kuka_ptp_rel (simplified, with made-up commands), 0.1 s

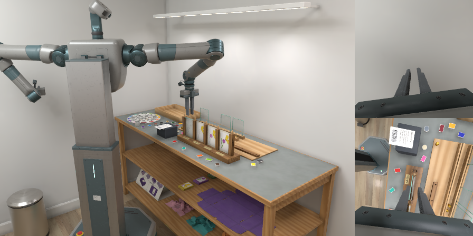R joints 14 96 -51 131 -111 60 -2, 313 -499 205, 0 -1 -100, 71 -70 1, 26. L joints 16 98 -92 129 121 96 146, 361 652 360, 87 50 4, 50 -87 -1, 22. Torso joints 904. Base. Camera -1623 -722 774, 94 15 -30, 15 -99 -2

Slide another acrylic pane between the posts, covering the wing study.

R: PTP_REL {A1 1.62, A2 -3.47, A3 1.91, A4 -3.77, A5 0.82, A6 3.76, A7 -2.64}
